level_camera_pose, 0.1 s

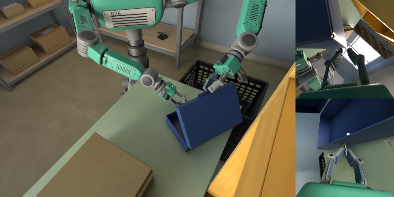R 124 659 518, 75 57 -35, -63 77 -11, 3. L 185 466 438, -67 36 -64, 37 -58 -72, 16. Base. Camera 686, -6 75 65, 100 9 0
R531665379575557465437577489003 L546616359433536436537442428016 B500500500

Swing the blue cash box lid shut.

R531665379580551469446584498000 L543621366432536436527431433016
